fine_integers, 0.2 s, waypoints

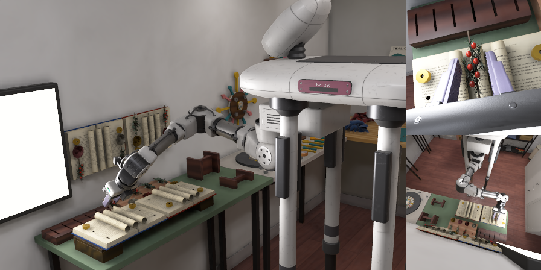R 725 309 138, 70 0 -72, 0 -100 0, 34. Base. Camera -456 1153 723, 64 -73 -25, -76 -65 -5
72531,30865,13825,-29088,81,-11836,3387,0,0,0

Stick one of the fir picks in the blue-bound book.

67541,35672,13728,-29100,84,-11791,3211,-21,-1,2
